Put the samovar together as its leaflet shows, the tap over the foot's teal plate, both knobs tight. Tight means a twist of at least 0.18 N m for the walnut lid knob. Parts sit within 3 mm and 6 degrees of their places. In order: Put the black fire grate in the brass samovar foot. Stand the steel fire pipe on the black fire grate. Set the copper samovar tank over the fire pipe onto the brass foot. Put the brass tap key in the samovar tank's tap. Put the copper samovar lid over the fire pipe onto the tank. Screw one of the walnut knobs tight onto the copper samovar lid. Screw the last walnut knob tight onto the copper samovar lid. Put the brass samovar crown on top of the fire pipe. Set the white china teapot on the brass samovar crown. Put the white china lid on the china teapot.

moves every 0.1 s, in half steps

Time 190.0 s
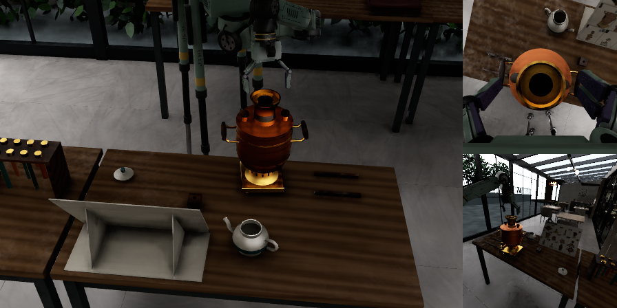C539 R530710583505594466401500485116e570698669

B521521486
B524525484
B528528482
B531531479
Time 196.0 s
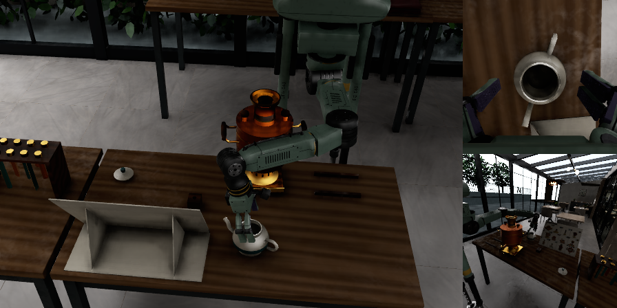C539 R518786509525597495480500402120e584724551

R500560500
R500562500500498500500
R500556500
R500544500e496516498
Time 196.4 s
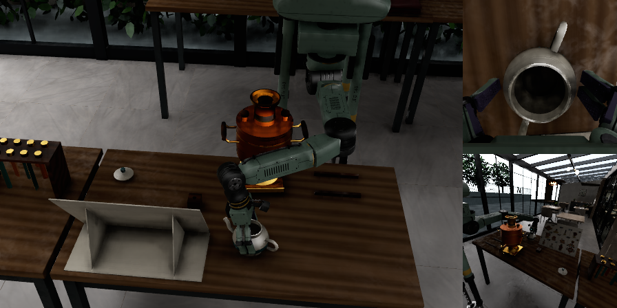C539 R518798509526597496482500402120e584732550

R500534500
R500520500
R500512500
hold
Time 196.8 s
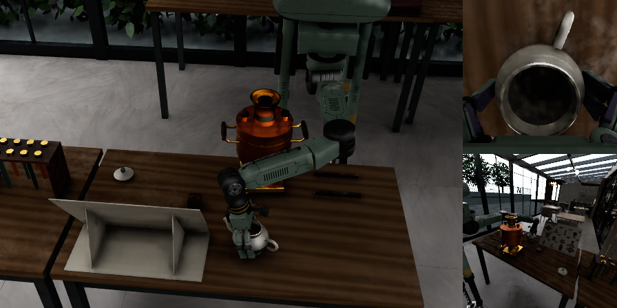C539 R518802509525597495482500402120e584733550

hold
hold
R500500500500500500481
hold
hold
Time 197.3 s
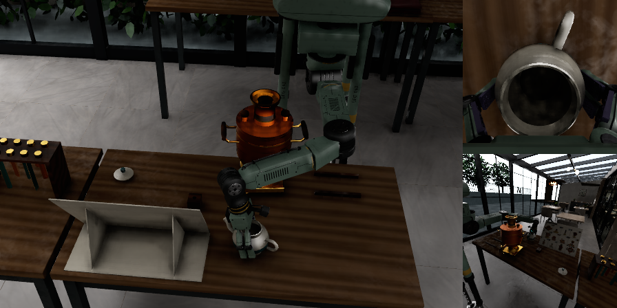C539 R518802509525597495482500402112e584733550

hold
hold
hold
hold
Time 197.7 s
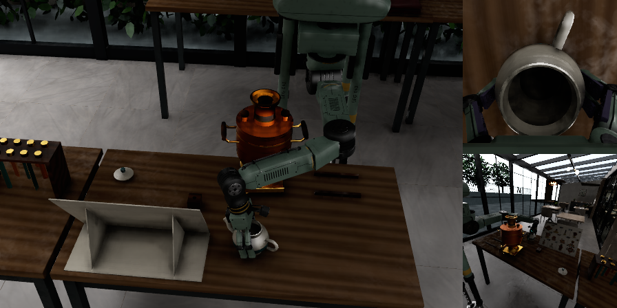C539 R518802509525597495482500402112e584733550

hold
R500496500
R500492500
R500480500
R500466500
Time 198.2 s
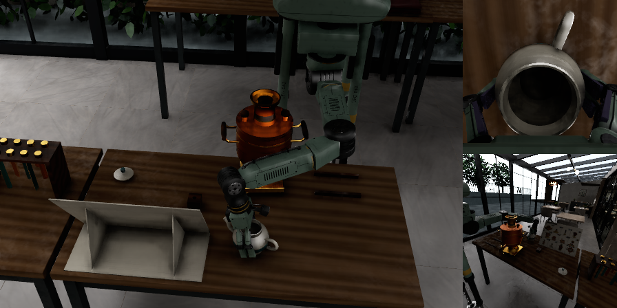C539 R518802509526597495482500402111e584733550

R500460500
R500458500
R500464500
R500474500
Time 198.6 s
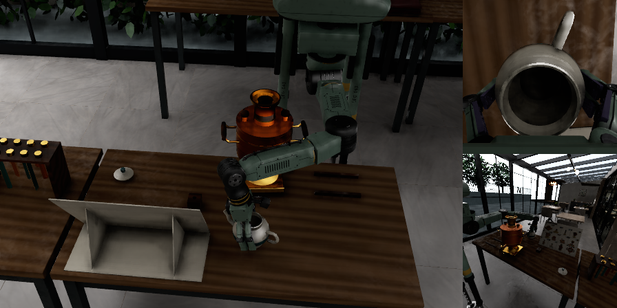C539 R518793509525597495482500402111e584729550

R500486500
R500492500
hold
hold
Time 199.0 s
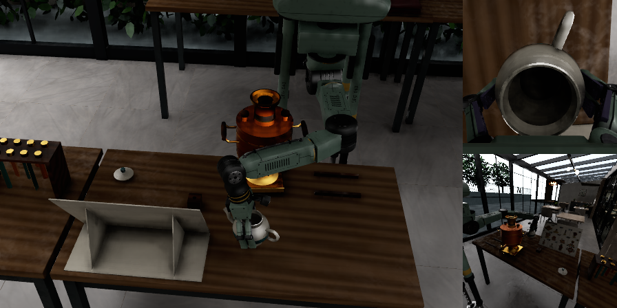C539 R518791509525597495482500402111e584728550

hold
R501490504500506500500
R503476510500512500500e508482501
R504456519500522500500e518466504
